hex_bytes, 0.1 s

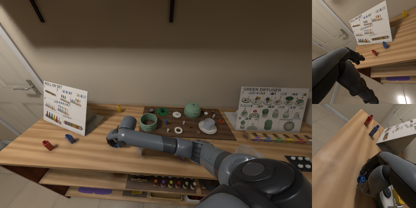R -239 595 356, 0 100 -1, -97 1 26, 22, tips 17 27 123, 25 67 125, 6 66 124, -13 40 67. L -548 320 72, -1 100 -1, 43 -1 -90, 96, tips 17 13 122, 29 -106 123, 6 -107 125, -18 -107 121. Base. Head -25 38. Camera 611, 0 62 79, 100 0 0

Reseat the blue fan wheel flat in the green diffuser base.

800800800800800800EDE8007C27FB7FF833801800835801800800800800800800800800800000800800800800800800800800800800800800800800800800800
